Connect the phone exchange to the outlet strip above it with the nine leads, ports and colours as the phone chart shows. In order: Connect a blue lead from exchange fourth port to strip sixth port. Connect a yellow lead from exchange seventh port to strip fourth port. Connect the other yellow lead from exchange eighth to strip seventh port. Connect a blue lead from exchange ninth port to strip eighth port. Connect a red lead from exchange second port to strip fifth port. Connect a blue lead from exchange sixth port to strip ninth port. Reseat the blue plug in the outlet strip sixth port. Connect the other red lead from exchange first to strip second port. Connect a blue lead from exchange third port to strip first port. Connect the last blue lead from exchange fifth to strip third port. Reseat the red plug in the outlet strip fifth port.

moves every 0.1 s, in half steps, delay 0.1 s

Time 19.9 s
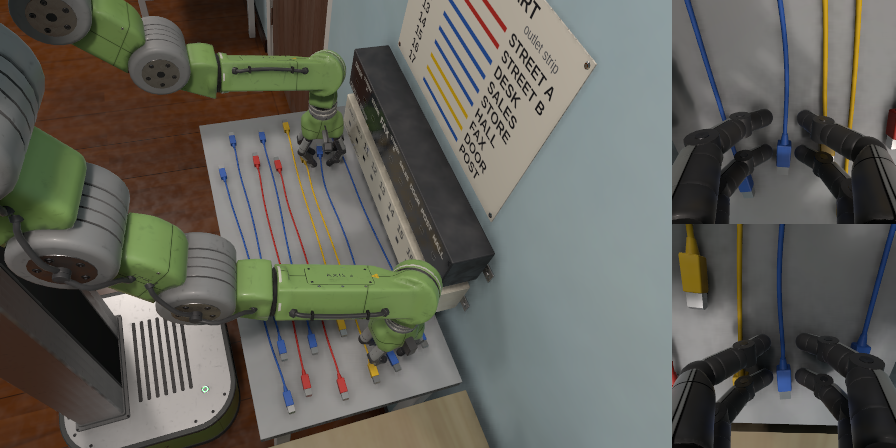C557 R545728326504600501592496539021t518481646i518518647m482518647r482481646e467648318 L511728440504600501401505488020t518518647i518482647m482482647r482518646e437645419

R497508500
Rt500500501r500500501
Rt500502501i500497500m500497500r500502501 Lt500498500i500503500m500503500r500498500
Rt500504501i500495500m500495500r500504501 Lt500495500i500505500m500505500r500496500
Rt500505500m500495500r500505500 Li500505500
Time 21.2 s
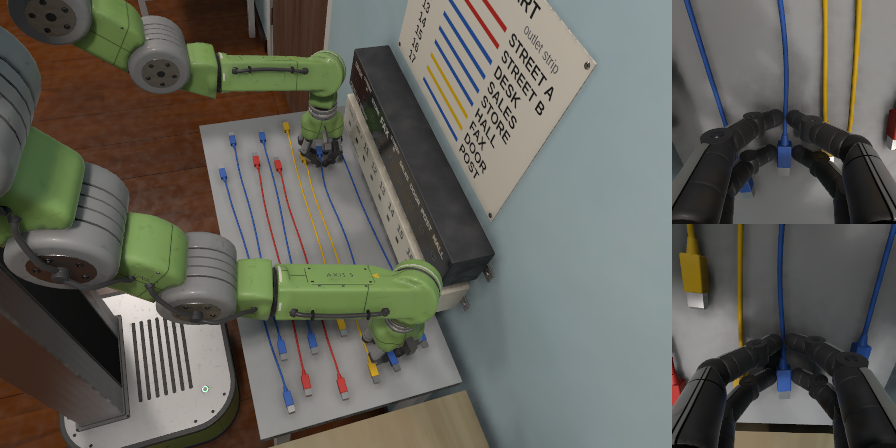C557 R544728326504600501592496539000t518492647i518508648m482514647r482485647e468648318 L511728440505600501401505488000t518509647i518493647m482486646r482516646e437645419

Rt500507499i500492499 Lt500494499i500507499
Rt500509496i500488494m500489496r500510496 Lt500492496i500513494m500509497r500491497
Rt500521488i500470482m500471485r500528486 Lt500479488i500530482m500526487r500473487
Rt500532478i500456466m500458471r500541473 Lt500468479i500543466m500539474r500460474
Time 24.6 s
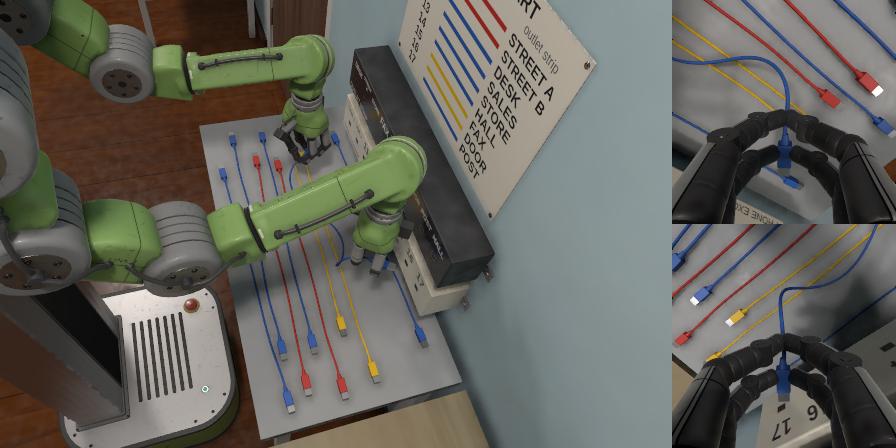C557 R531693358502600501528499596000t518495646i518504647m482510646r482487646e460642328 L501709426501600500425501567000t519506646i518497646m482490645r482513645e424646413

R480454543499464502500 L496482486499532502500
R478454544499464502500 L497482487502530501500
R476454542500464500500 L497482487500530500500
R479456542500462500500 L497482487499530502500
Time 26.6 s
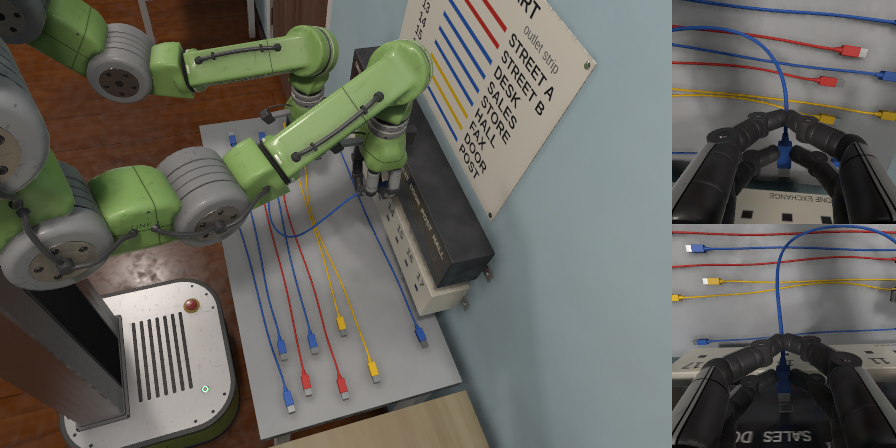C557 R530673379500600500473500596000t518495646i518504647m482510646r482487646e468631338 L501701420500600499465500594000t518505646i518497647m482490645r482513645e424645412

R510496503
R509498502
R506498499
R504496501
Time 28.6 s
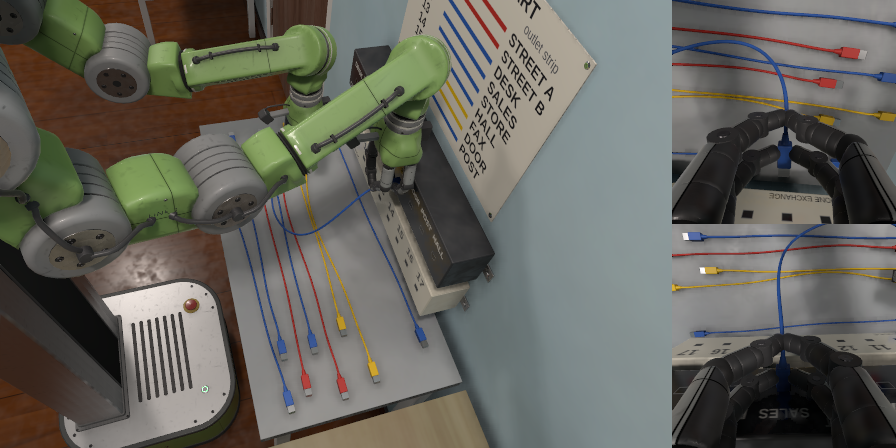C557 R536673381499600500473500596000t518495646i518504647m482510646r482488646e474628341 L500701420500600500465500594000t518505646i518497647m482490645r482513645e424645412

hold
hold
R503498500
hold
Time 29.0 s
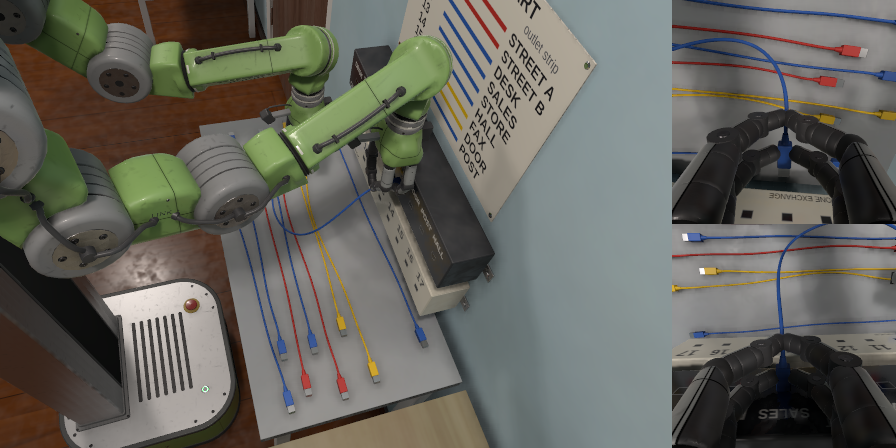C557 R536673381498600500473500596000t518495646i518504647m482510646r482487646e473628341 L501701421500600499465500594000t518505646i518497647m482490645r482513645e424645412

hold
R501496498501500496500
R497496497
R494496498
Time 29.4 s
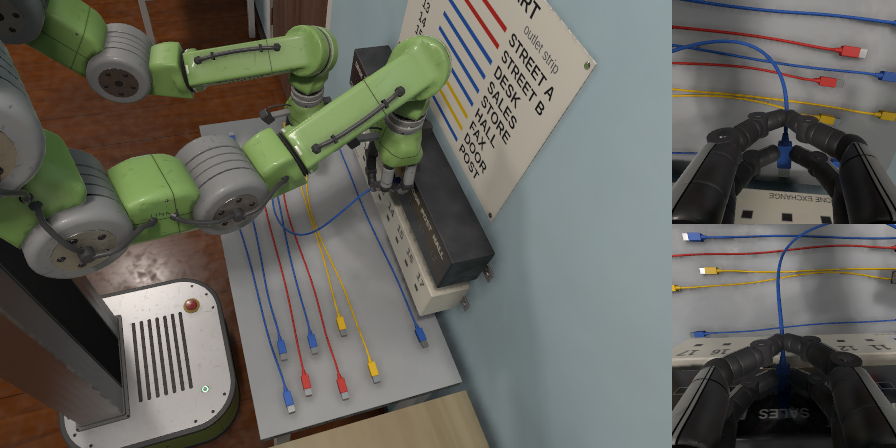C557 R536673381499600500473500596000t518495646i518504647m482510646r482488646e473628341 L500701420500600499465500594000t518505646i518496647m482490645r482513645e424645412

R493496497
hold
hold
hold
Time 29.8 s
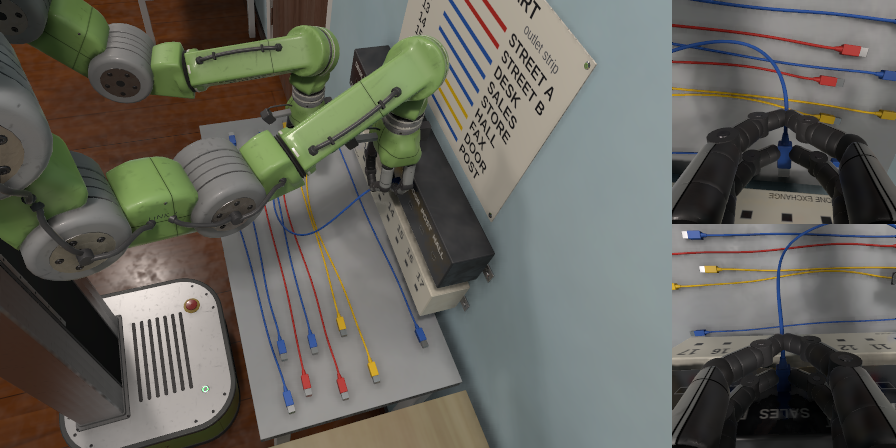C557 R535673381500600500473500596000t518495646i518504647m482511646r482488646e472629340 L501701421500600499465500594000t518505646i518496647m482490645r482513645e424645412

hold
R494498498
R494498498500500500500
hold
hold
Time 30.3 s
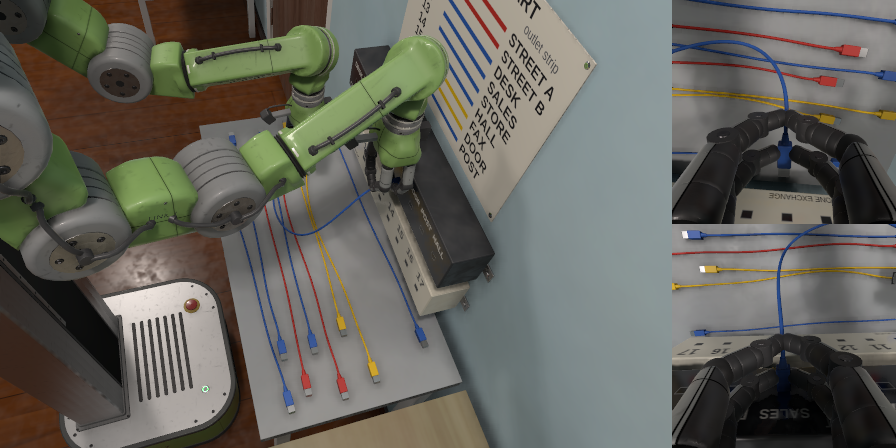C557 R535673381500600500473500596000t518495646i518504647m482511646r482488646e472629340 L501701421500600499465500594000t518505646i518496647m482490645r482513645e424645412

R494496498t500530480i500458466m500458470r500542471
R494494498t500518488i500472480m500470482r500530483
R494492498t500498497i500498495m500493496r500508496
R494490498t500487501i500513500m500507501r500495501
R488484496t500486501i500514501m500508500r500493501
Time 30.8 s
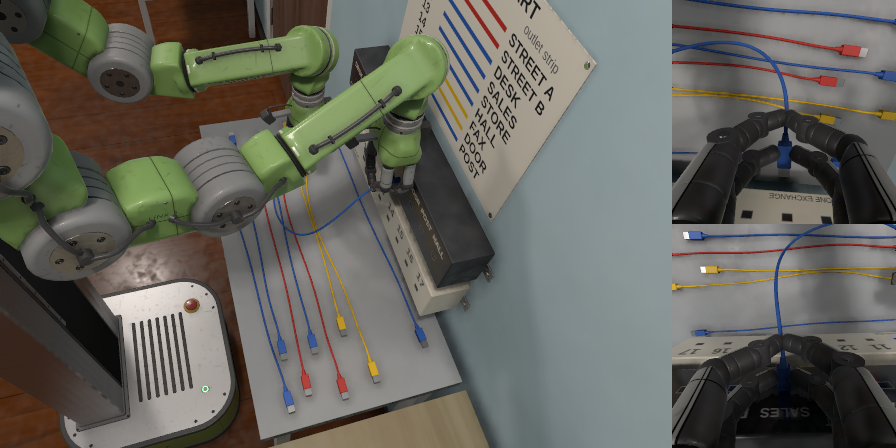C557 R535672381500600500473500596000t518493645i518505645m482512646r482487646e472628341 L501701421500600499465500594000t518505646i518496647m482490645r482513645e424645412

R479478494t500489502m500508500r500493501
R462474487t500496500m500505500r500496500
R445474476500504500500m500501500r500499500e458488476 Le504502501
R442490458500516500500r500501500
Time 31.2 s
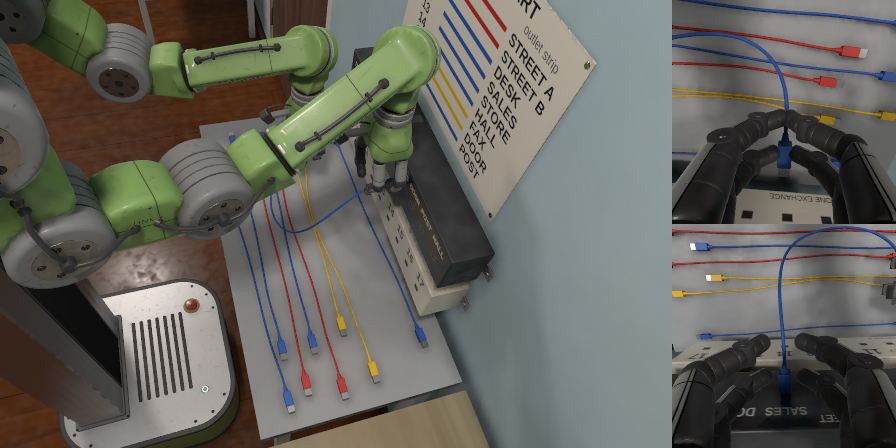C557 R528667378501600500474500597020t518481646i518518647m482520647r482480647e466627337 L501701421500600499465501594000t518505646i518496647m482490645r482513645e424645412

R447512444499528502500 L501500496
R459528439499534502500e455520461 L518500481500502500500e506502499
R472534439499536502500e462522464 L538500466500504500500e538494495
R485540442499538502500e473528470 L550504445502506501500e548488488
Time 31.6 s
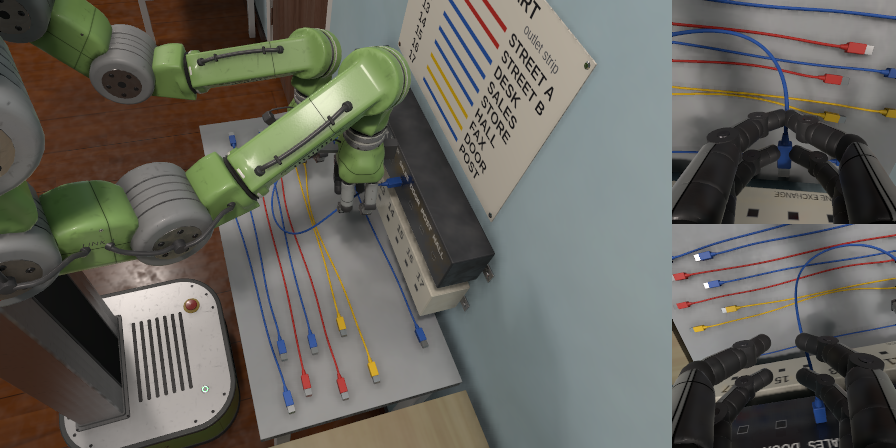C557 R520670368501600500493500600021t518481646i518518647m482519646r482481647e457630331 L503701418500600499466501594000t518505646i518496647m482490645r482513645e425645412

R494544447499538502500e480530476 L555506432501508498500e552484483
R501542454500536500500 L556504434501508498500
R502540460500534500500 L554502449500506500500
R501534470500530500500 L547500471498504499500
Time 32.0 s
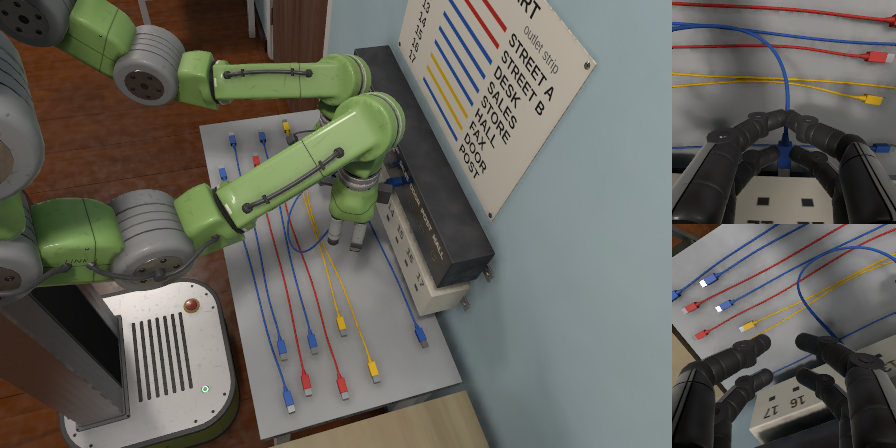C557 R519679357500600500520499598021t518481646i518518647m482519646r482481647e452636325 L515703405499600501471499596000t518505646i518496647m482490645r482513645e437642409

R501526480500522500500 L535498492
R499512492498512499500 L517498504
R498502496
hold
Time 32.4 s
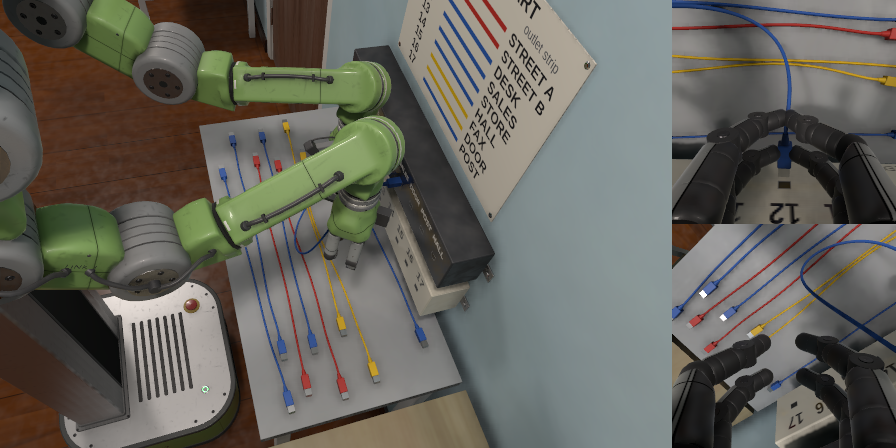C557 R520684354501600500533500594021t518481646i518518647m482519646r482481647e451640323 L522703403499600500472500596000t518505646i518496647m482490645r482513645e445639407

R497498500500500500500
hold
R497500500
hold
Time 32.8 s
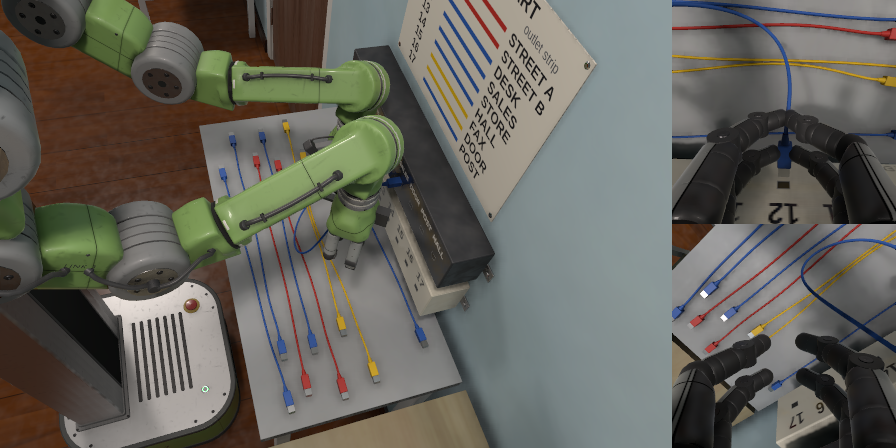C557 R520684353500600500533500594021t518481646i518518647m482519646r482481647e451640323 L522703403500600500472500596000t518505646i518496647m482490645r482513645e444639407

hold
L503498500
L507498501
L510498503
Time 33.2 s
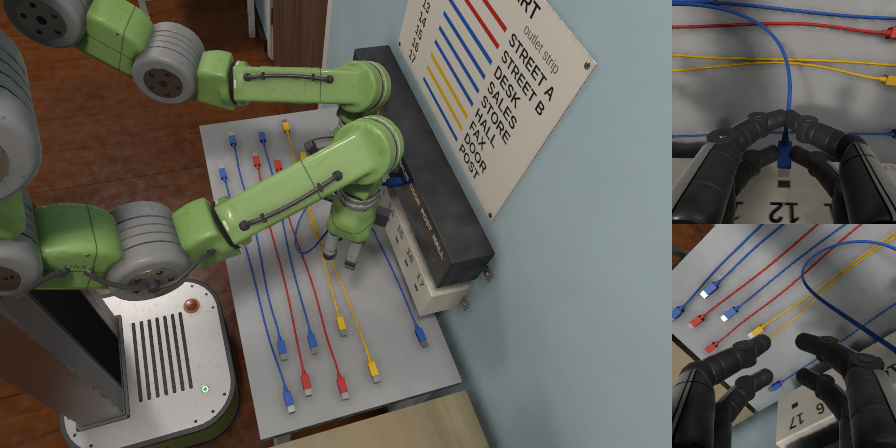C557 R520684353500600500533500594021t518481646i518518647m482519646r482481647e451640323 L522703403500600500472500596000t518505646i518496647m482490645r482513645e445639407

L510498503
L510498503
L507498503
L506498502
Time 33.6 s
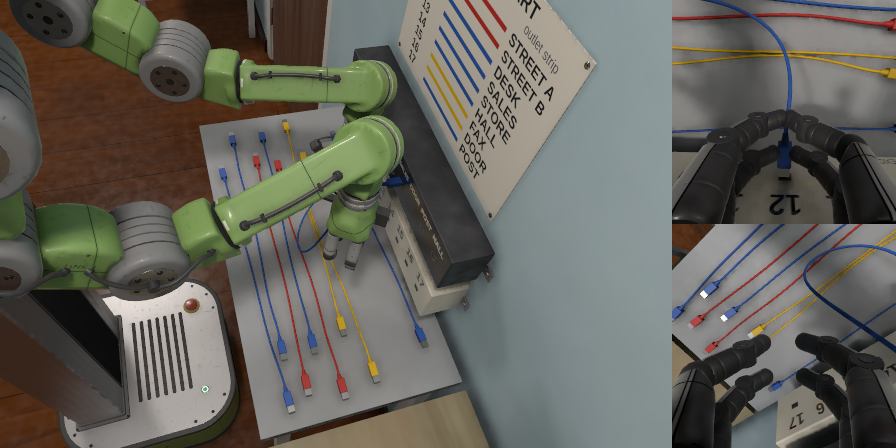C557 R520684353500600500533500594021t518481646i518518647m482519646r482481647e451640323 L525703404500600500472500596000t518505646i518496647m482490645r482513645e448637408

L506498502
L507494503
L510492503
L510496503
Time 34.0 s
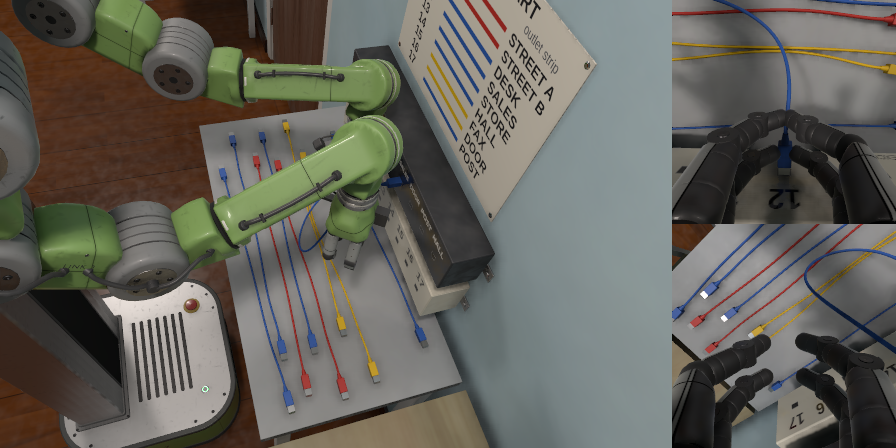C557 R520684353501600500533500594021t518481646i518518647m482519646r482481647e451640323 L526703405500600500472500596000t518505646i518496647m482490645r482513645e449637408

L513496503
L512496504
L513494503
L513496503
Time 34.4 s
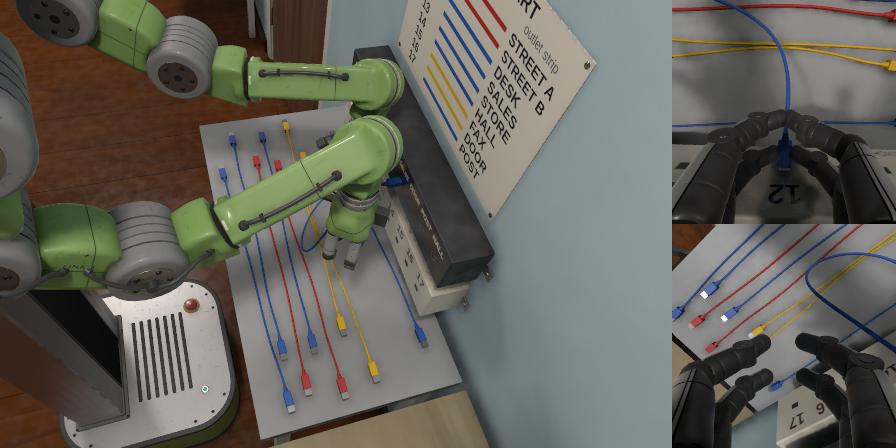C557 R520684353501600500533500594021t518481646i518518647m482519646r482481647e451640323 L527703405499600500472500596000t519505646i518496647m482490645r482513645e451636408

L513496503
L515496504
L516496505
L516496505
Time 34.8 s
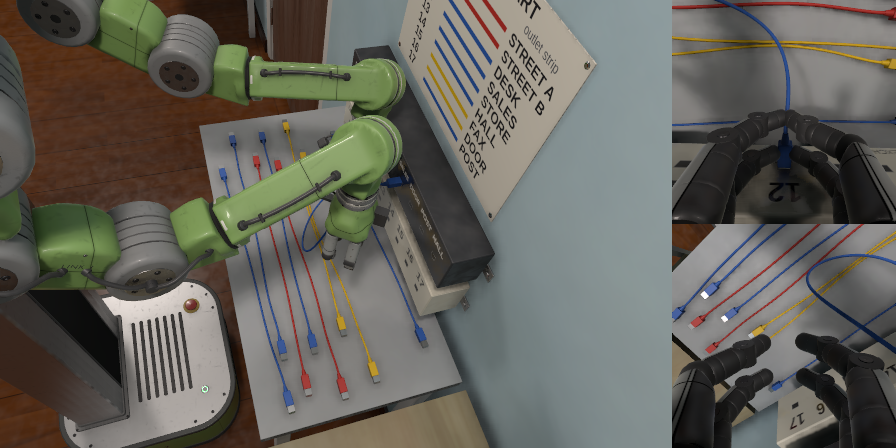C557 R519684353501600500533500594021t518481646i518518647m482519646r482481647e451640323 L528703405499600500472500596000t519505646i518496647m482490645r482513645e452635408

L513496503
L515496504
R502500501 L517496504
L519496505
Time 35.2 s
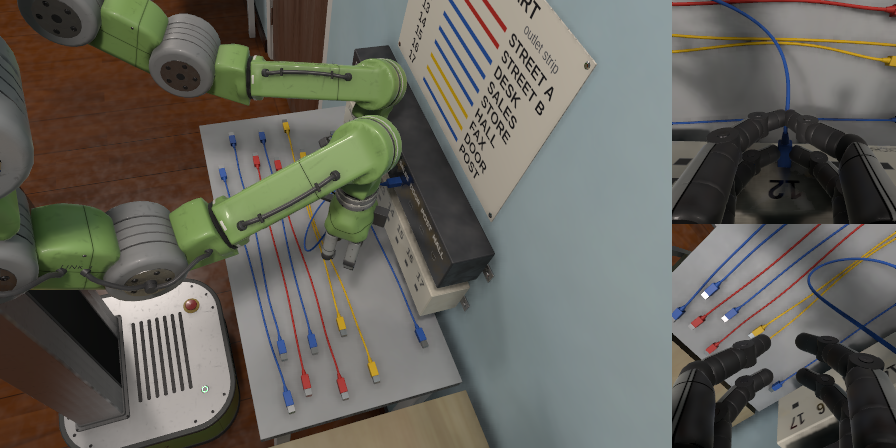C557 R519684353501600500533500594021t518481646i518518647m482519646r482481647e451640323 L528703405499600500473500596000t519505646i518496647m482490645r482513645e453635408

L502502501500500500500
L502502501
hold
hold
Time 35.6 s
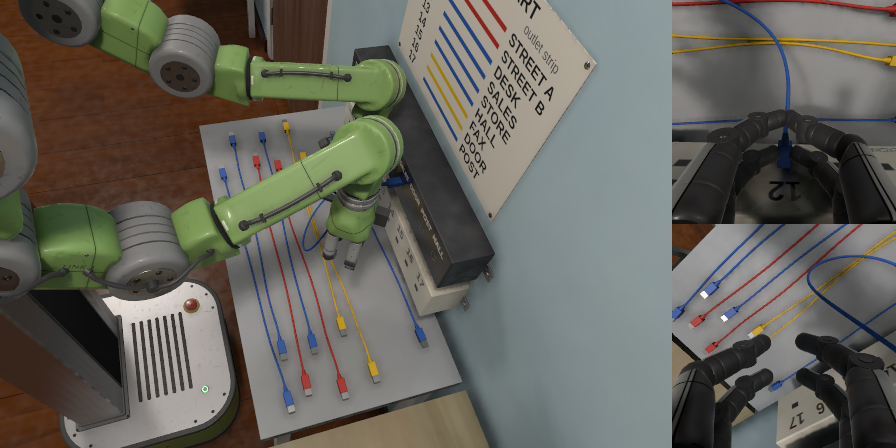C557 R520684353500600500533500594021t518481646i518518647m482519646r482481647e451640323 L528703405499600500473500596000t519505646i518496647m482490645r482513645e452635408

hold
hold
L502500501
L500500500
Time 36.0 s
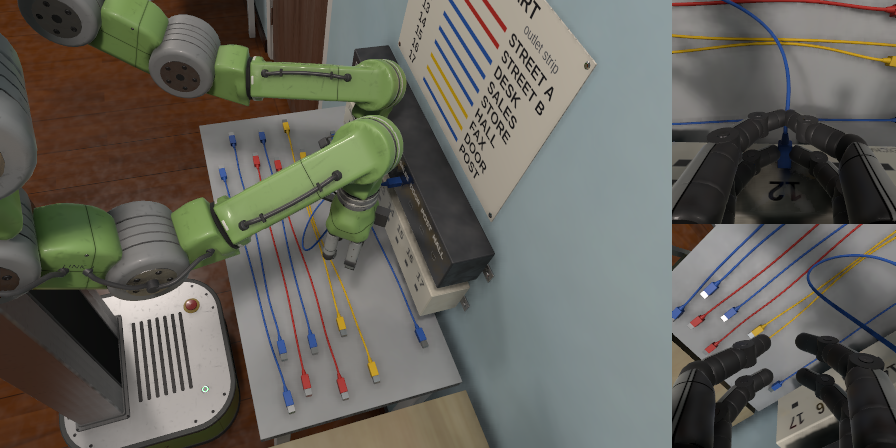C557 R520684353501600500533500594021t518481646i518518647m482519646r482481647e451640323 L528703405499600500473500596000t519505646i518496647m482490645r482513645e452635408

L496500499
L494500498
hold
hold
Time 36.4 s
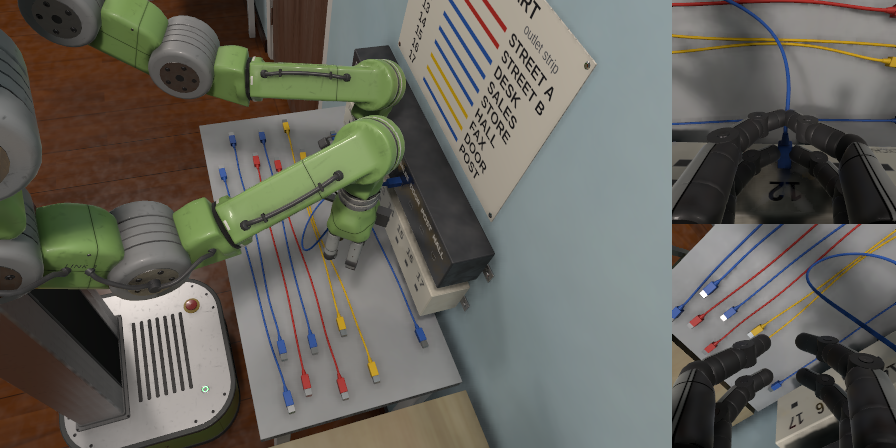C557 R520684354500600500533500594021t518481646i518518647m482519646r482481647e451640323 L528703405500600500472500596000t518505646i518496647m482490645r482513645e451636408

R495512496500510500500 Lt500470479i500542465m500540472
R496526492500520500500 L496498499t500479486i500532476m500531481r500468481
R497536487500528500500 L496496499t500498496i500507493m500510495r500488495
R497542487501534498500 L493492499t500511501i500488500m500494501r500504501
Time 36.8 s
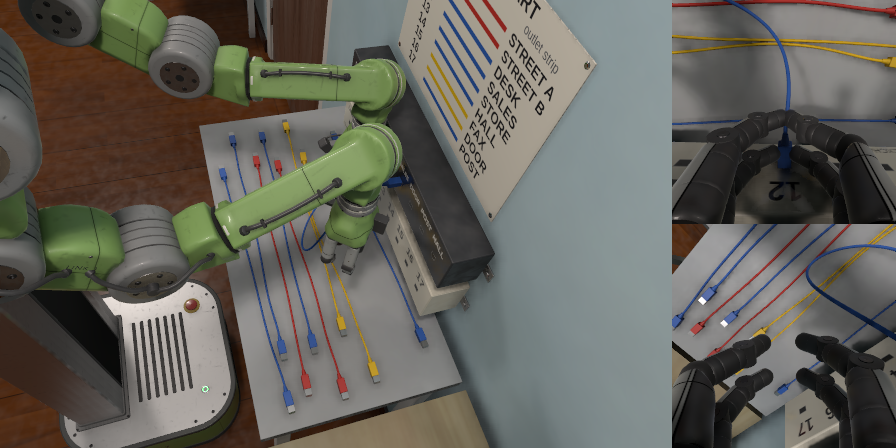C557 R520688353500600500542500591021t518481646i518518647m482519646r482481647e450641323 L528703405499600500472500596000t518506646i518496646m482490645r482513645e451636408

R496548486501536498500 L485484496t500513501i500485500m500491501r500506501
R497548485500536500500 L473474496i500486502m500491501r500506501
R497546485500536500500 L454470499500492500500t500505501m500494501
R496546486500536500500 L441474506500482500500t500501500m500499500r500501500
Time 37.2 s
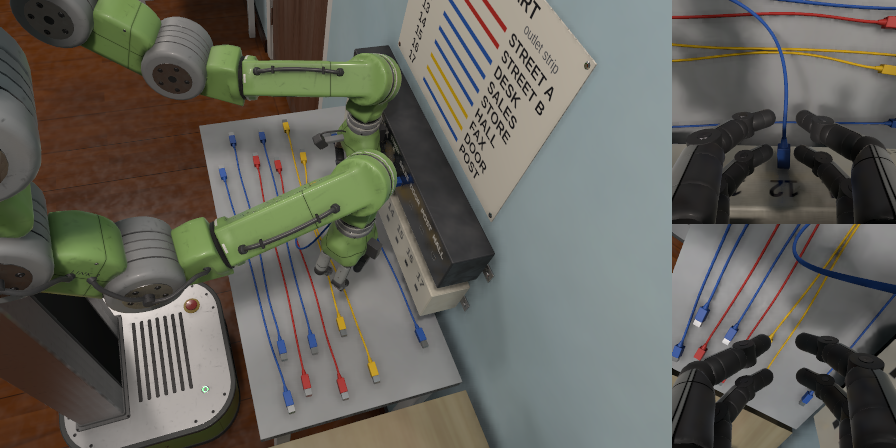C557 R520698350500600500564500577021t518481646i518518647m482519646r482481647e449646322 L524699405500600500472500596019t518518646i518483646m482481646r482518646e448636408

R499546486501536498500 L445490523499472502500m500501500
R499546486501536498500 L459508538499464502500
R501546486498536499500 L471518546500460503500
R501548486498536499500 L475522547502460501500
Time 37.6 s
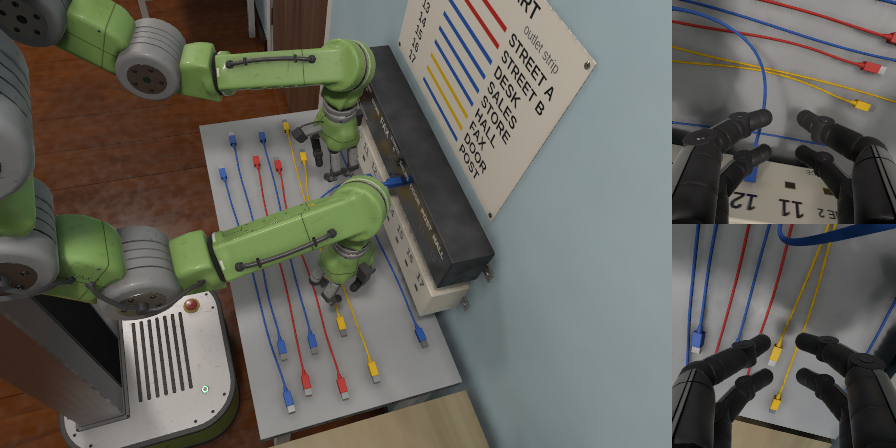C557 R520709346500600500584500554021t518481646i518518647m482519646r482481647e447650320 L513699411499600500449500586021t518519646i518482647m482481646r482519646e437640410

R500548484500534500500 L478522546500462500500
R500546484501534498500 L477524548500462500500
R499538486501530498500 L477524548500460500500
R499526492501522498500 L475526547502460501500
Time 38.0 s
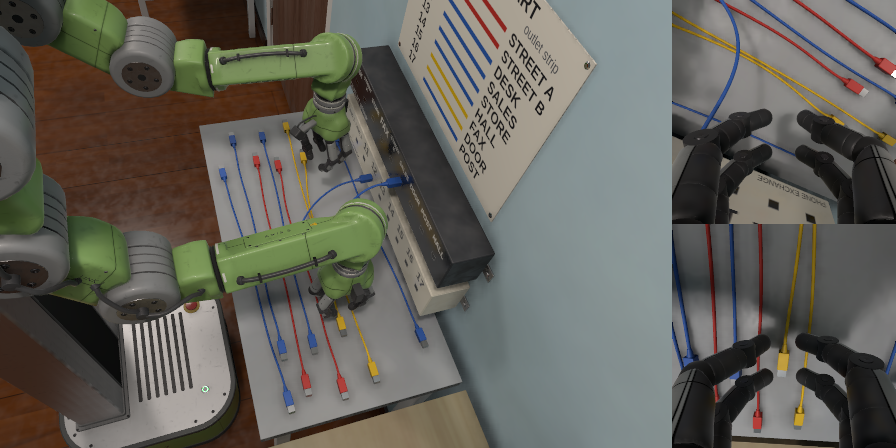C557 R520718343499600500594500534021t518481646i518518647m482519646r482481647e447652320 L510703420499600499429500570021t518519646i518482647m482481646r482519646e434641412

R498512496 L478524546501460498500
R497504497498504499500 L479524548501462498500
R498500499 L478524546500462500500
L478522546500460500500
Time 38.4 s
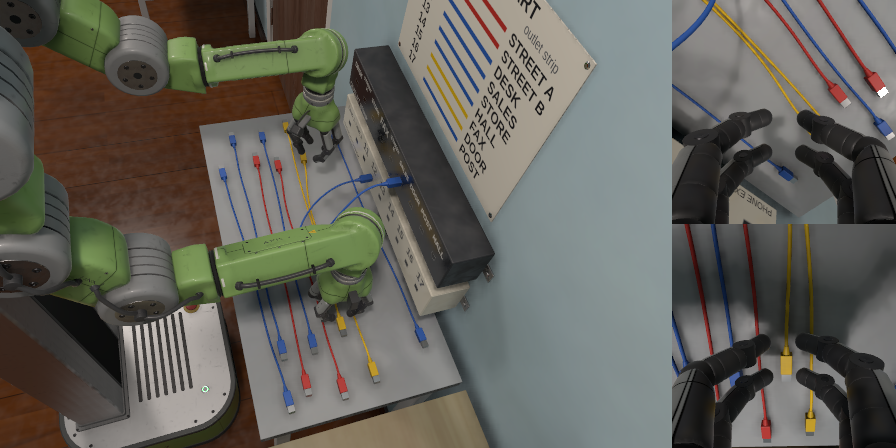C557 R520721343500600500596500527021t518481646i518518647m482519646r482481647e447652320 L505709430500600499412500547021t518519646i518481647m482481646r482519646e430642415

L475522547502460501500
L475520547503462500500
L472520547501462498500
L472520547500460500500
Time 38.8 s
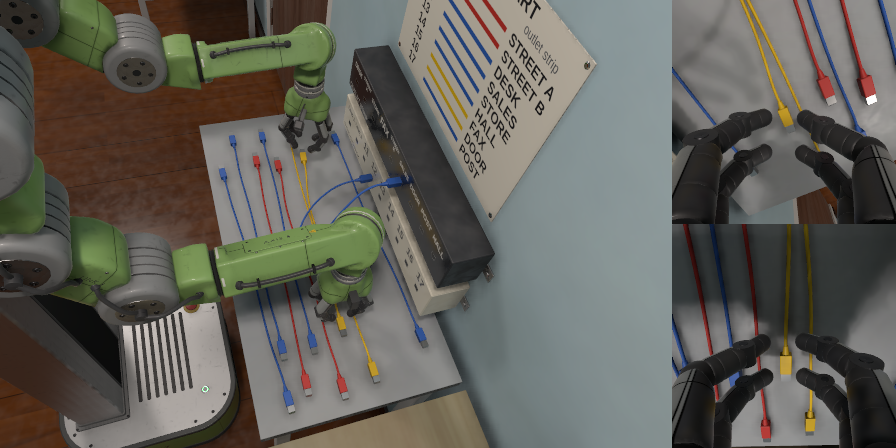C557 R520721343500600500596500527021t518481646i518518647m482519646r482481647e447652320 L500714441500600499401500516021t518519646i518481647m482481646r482519646e427644417

L474520548500460500500
L474518548501462498500
L472518550503462500500
L474518548502462501500
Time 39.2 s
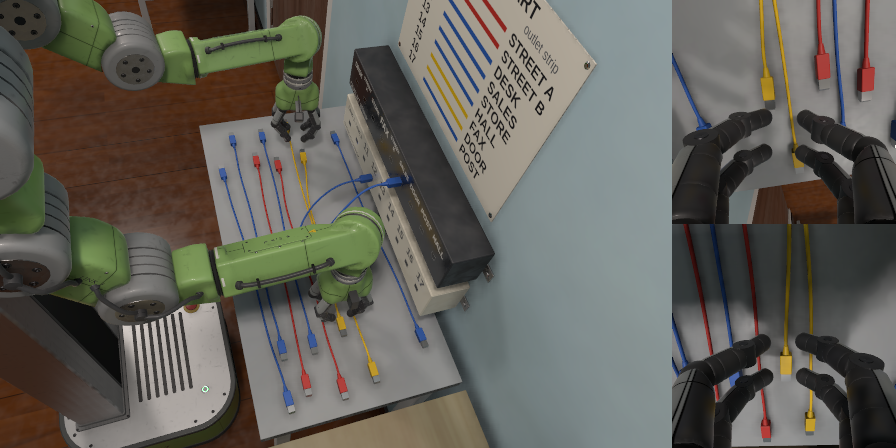C557 R520721343500600500596500527021t518481646i518518647m482519646r482481647e447652320 L495718450500600499400500491021t518519646i518481647m482481646r482519646e426644419

L477514541500468500500
L482512529501476498500
L489506514501486498500
hold
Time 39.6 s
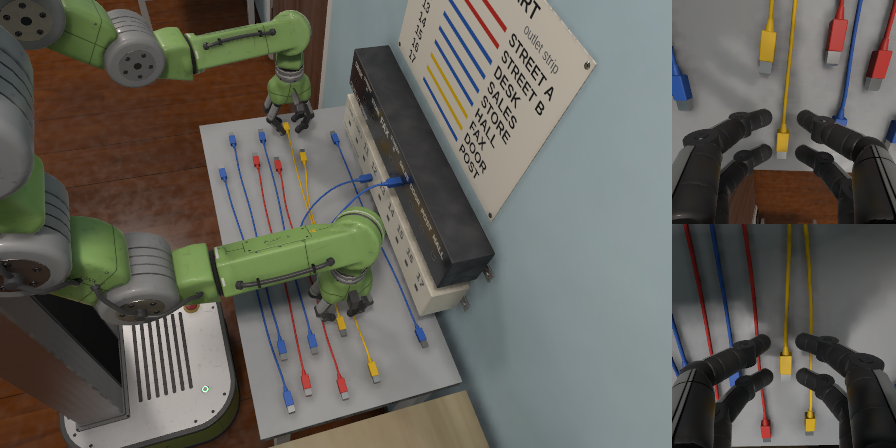C557 R520721343500600500596500527021t518481646i518518647m482519646r482481647e447652320 L491721458500600499405500470021t518519646i518481647m482481646r482519646e425645421

hold
L498498499
R498502499 L500500500502502501500
R500512500500502500500 L501512498502506501500
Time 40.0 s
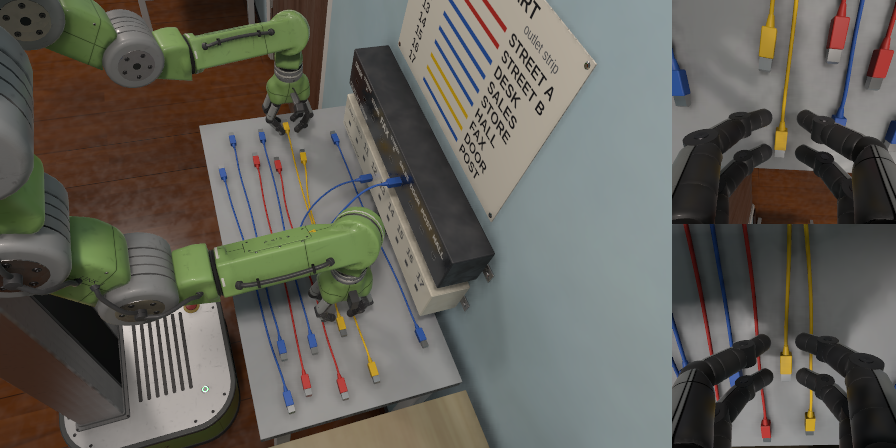C557 R520721343500600500596500527021t518481646i518518647m482519646r482481647e447652320 L491721459500600499405500470021t518519646i518481647m482481646r482519646e425645421

R502524501500506500500 L503524497502512501500
R502528501 L503528497
R500526500 L501524498
R498522499 L498520499
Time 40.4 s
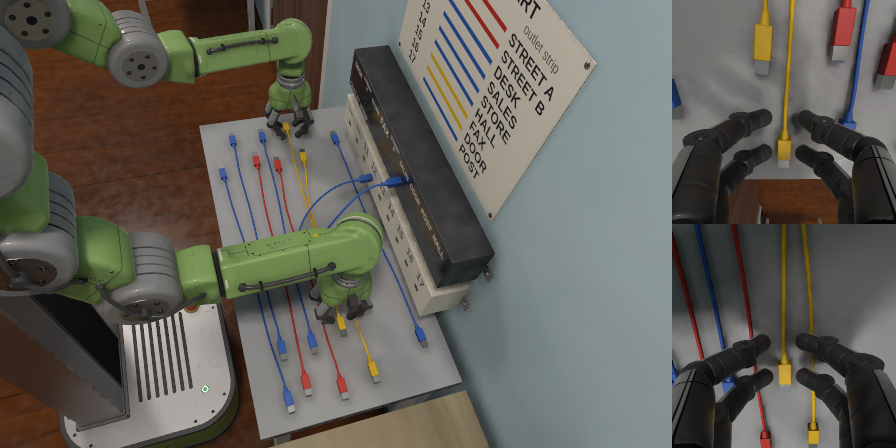C557 R521726343500600500597500525021t518481646i518518647m482519646r482481647e448653320 L491726458499600500403499475021t518519646i518481647m482481646r482519646e426645422

R498514499 L498514499
R498506499
hold
hold
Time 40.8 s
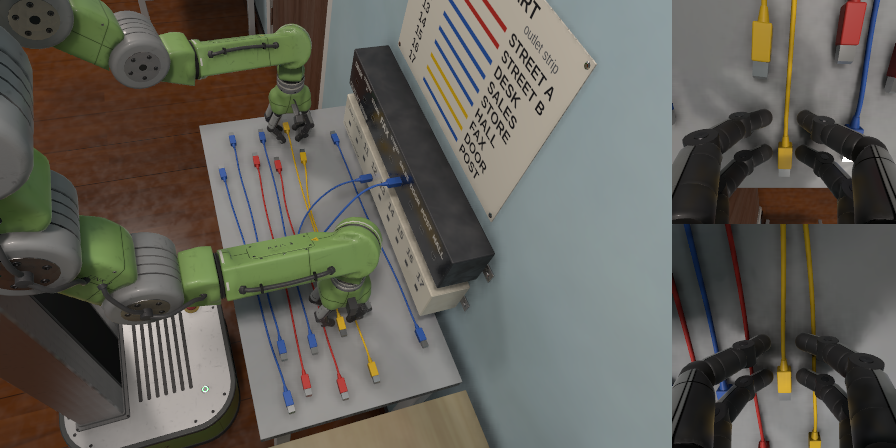C557 R521728343500600500597500525021t518481646i518518647m482519646r482482647e448653320 L492729458500600500403500475021t518519646i518481646m482482646r482519646e426646422

hold
Rt500504500i500495500m500495500r500505500 Lt500495500i500504500m500504500r500496500
hold
Ri500495500r500505500 Li500504500m500504500r500496500
Rt500504501i500495500m500495500r500505500 Lt500495500i500504500m500504500r500496500
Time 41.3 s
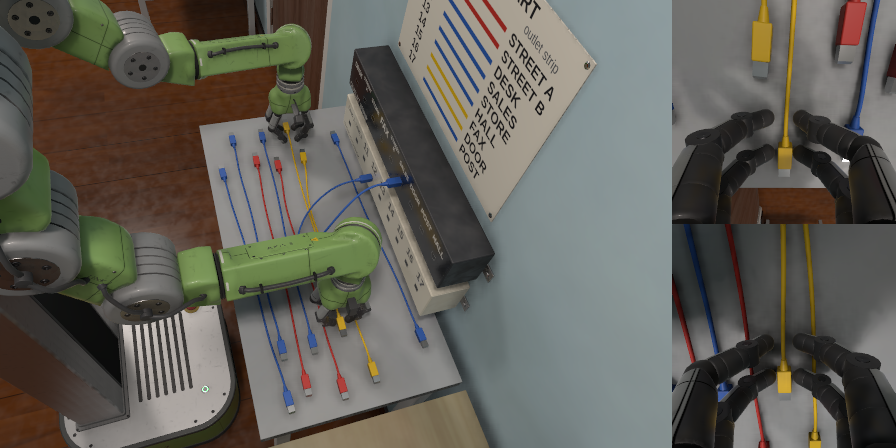C557 R521728343500600500597500525013t518485646i518514647m482515646r482485647e448653320 L492729458500600500403500475013t518514646i518484646m482485646r482516646e426646422

Ri500495500m500495500r500505500 Li500504500m500504500r500496500
Rt500504500i500495500m500501500r500501500 Lt500496500i500504500m500504500r500496500
Rt500506500i500495500m500501500 Lt500495500i500504500m500499500r500501500
Rt500506500i500495500 Li500504500m500499500r500501500
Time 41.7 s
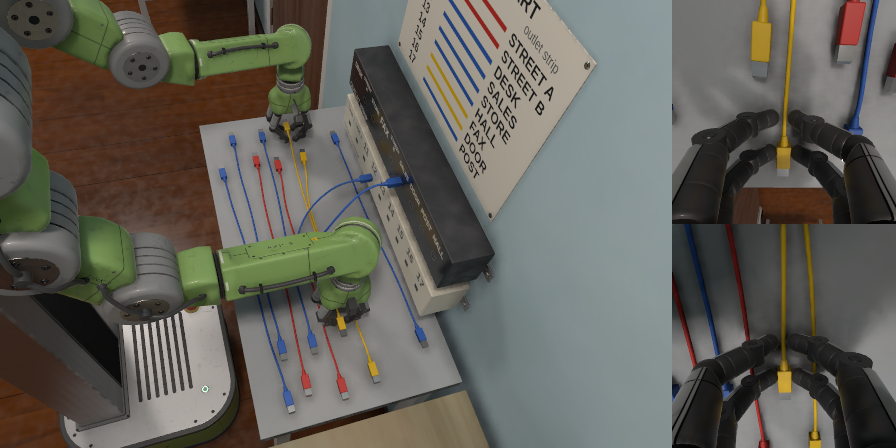C557 R521728343500600500597500525005t518489647i518510647m482514647r482487647e448653320 L492729458500600500403500475005t518510646i518488646m482486647r482514647e426646422

Rt500505500i500495500 Lt500495500i500504500
Rt500506500i500494500 Lt500495500i500505500
Rt500507499i500493499 Lt500495500
Rt500503498i500496498m500498499r500502499 Lt500494500i500506500
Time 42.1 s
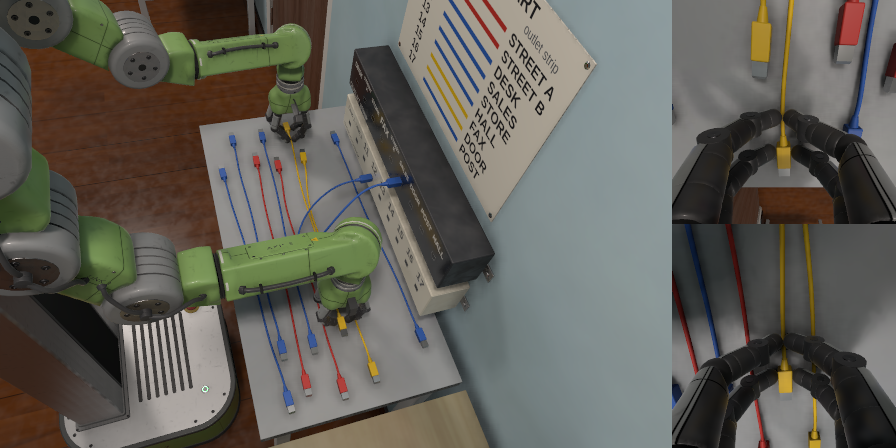C557 R521728343500600500597500525000t518492648i518508648m482515647r482486647e448653320 L491728458500600500403500475000t518506647i518490647m482485647r482515647e426646422

Rt500516491i500478488m500479491r500520491 Lt500497498i500504498m500502499r500498499
Rt500528483i500463475m500464479r500536479 Lt500484492i500522489m500520492r500480492
Rt500535476i500454463m500455468r500544468 Lt500473482i500537475m500536479r500464479
Rm500456469r500543469 Lt500465476i500546464m500544469r500456469
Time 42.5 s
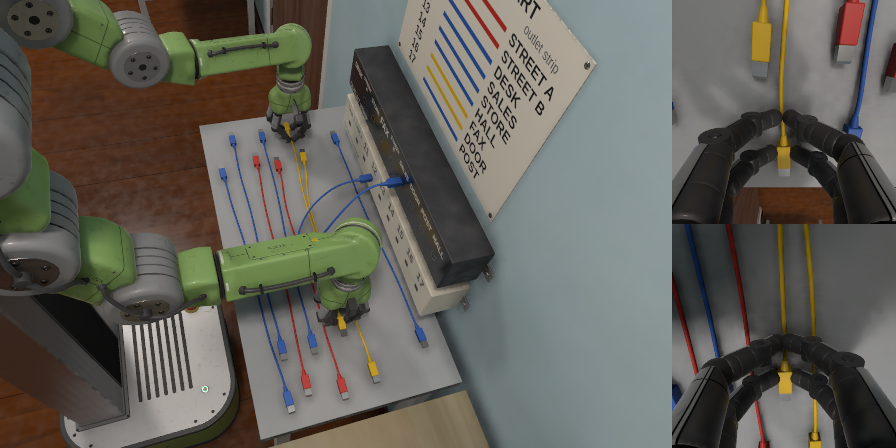C557 R521729343500600500597500525000t518495646i518505646m482513646r482489646e448653320 L492728458500600500403500475000t518505647i518491647m482488646r482513646e427646422

R498502499500500500500i500458465 Li500544466
Rt500532478 Lt500468477i500542467m500542470r500458470
hold
hold
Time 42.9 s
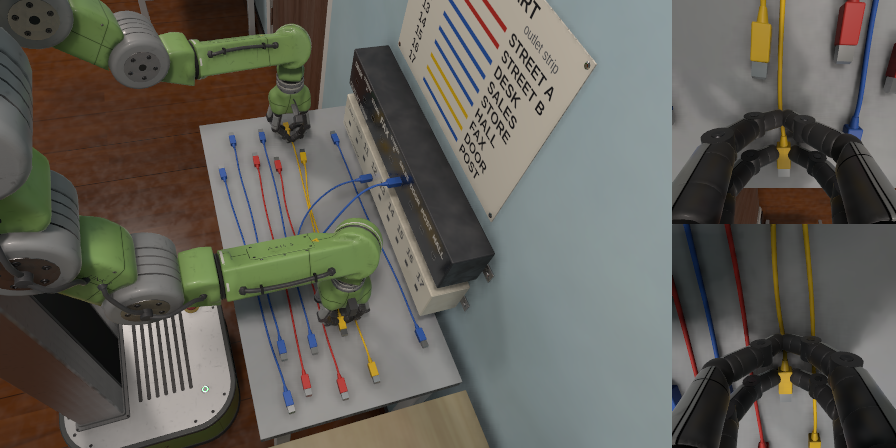C557 R521729343500600501597500525000t518495647i518504646m482512646r482489646e448653320 L491729458500600500403500475000t518503646i518494646m482489645r482512646e426646422

hold
hold
R496486499 L497486497
R493468499 L497468495500502500500
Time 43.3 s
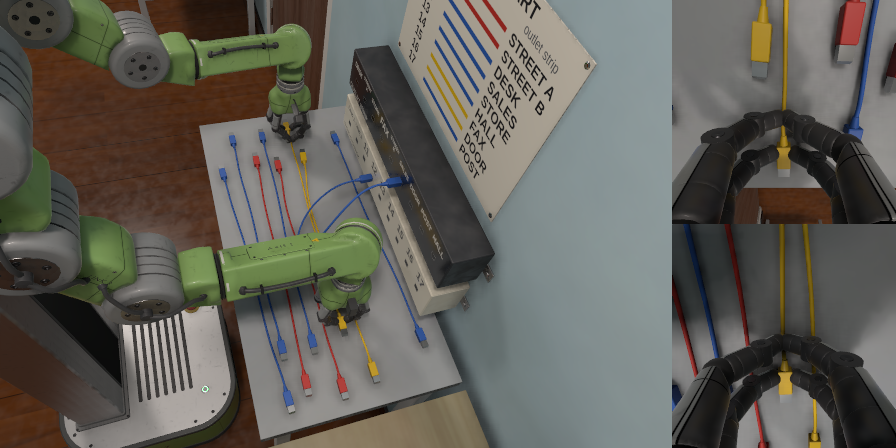C557 R521728343500600500597500525000t518495647i518504646m482512646r482489646e448653320 L491728458499600500403499475000t519503646i518494646m482489645r482512646e426646422

R487446497500492500500 L491446485501508498500
R472436493500484500500 L481434472500516500500e468502479
R461440491500476500500 L469436459500524500500
R452456492500468500500 L463448450500532500500
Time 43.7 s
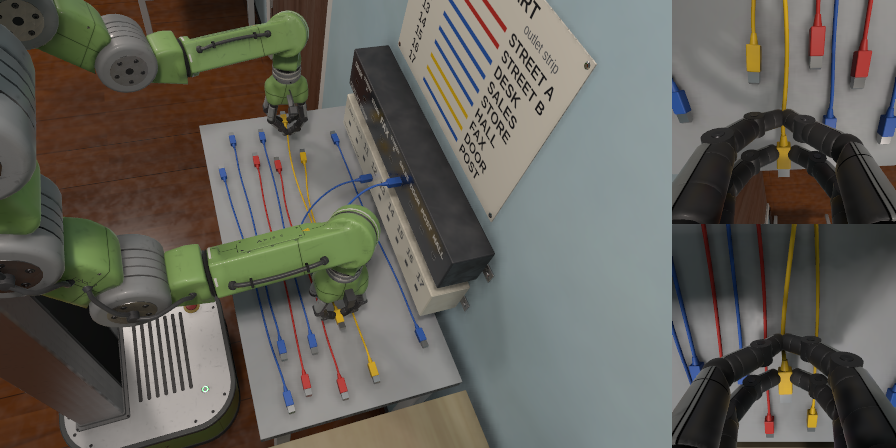C557 R517717342500600501595499532000t518495647i518504646m482512646r482489646e444652319 L489717454500600501402500483000t519503646i518494646m482489645r482512646e422646419

R456472498499464502500 L469460449499536502500
R463484504499462502500 L481466454499538502500
R475490508499462502500 L493468458499538502500
R482490509500462500500 L502468460499538502500
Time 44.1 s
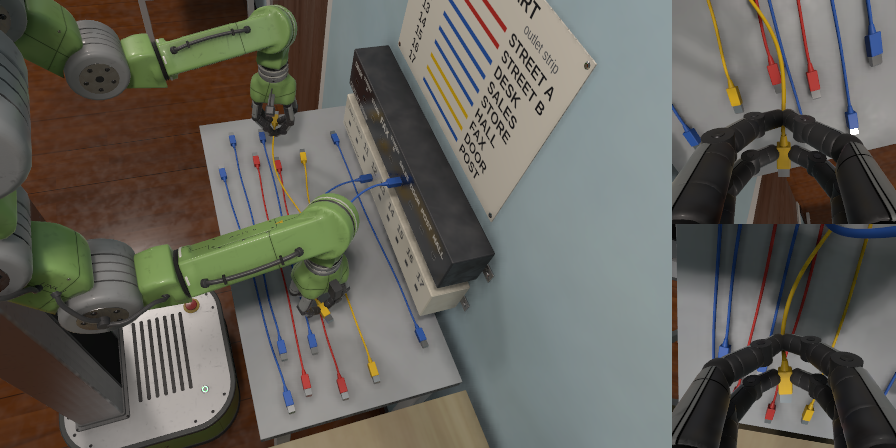C557 R509712342500600500583500556000t518495647i518504646m482512646r482489646e436652317 L483709444500600501400500508000t519503646i518494646m482489645r482512646e413645414

R489490507500462500500 L510466462499536502500
R493488505500464500500 L517466463500536500500
R500486503500464500500 L524464460500536500500
R503486503502464501500 L531464461499534502500
